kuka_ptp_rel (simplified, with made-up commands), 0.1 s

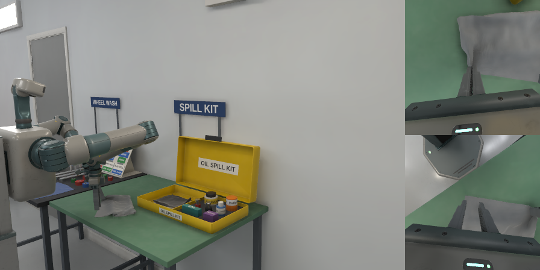R joints 99 10 -117 130 -101 65 -19, 374 -11 51, 0 0 -100, 65 76 0, 34. L joints 98 36 -125 132 53 -60 83, 495 141 33, 28 -13 -95, -42 -91 0, 3. Torso joints 733. Base. Camera -503 -1559 697, 73 66 -16, 67 -74 -1

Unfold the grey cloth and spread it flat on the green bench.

R: PTP_REL {A1 0.00, A2 -0.06, A3 0.06, A4 0.00, A5 0.05, A6 0.11, A7 0.58}
L: PTP_REL {A1 0.08, A2 0.15, A3 -0.06, A4 -0.18, A5 0.19, A6 0.27, A7 -0.38}
L: GRIP(6.9)
